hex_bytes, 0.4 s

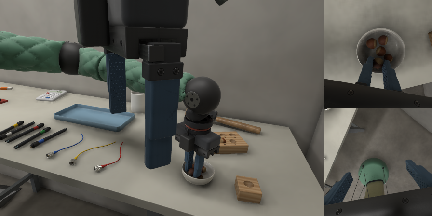R -27 93 196, 0 100 0, 44 0 -90, 110. L 96 353 457, 0 100 0, 63 0 -78, 21. Camera 387, 1 36 93, 100 -4 0

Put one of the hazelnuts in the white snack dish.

800800800800800800000800800800800800800AD5
